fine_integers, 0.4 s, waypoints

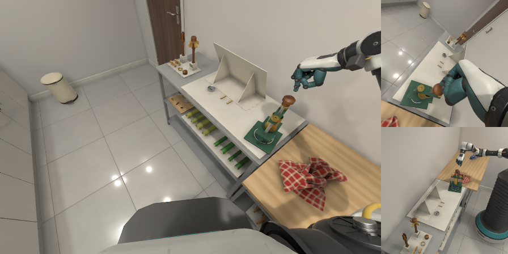R 463 -439 366, 2 -1 -100, 85 52 1, 0, tips 21 44 80, 17 47 124, 6 44 74, -10 40 66, -22 39 60. Base. Camera 70 -14 705, 60 -6 -79, -10 -99 0
46257,-43949,36574,15275,27188,-21,0,2098,4413,8016,1736,4684,12414,571,4390,7425,-989,4038,6587,-2233,3866,6005,0,0,0

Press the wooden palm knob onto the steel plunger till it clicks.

43603,-41686,39493,15287,27221,48,0,2103,4381,7988,1684,4861,12434,571,4389,7415,-987,4039,6577,-2231,3866,5996,-11,-4,2
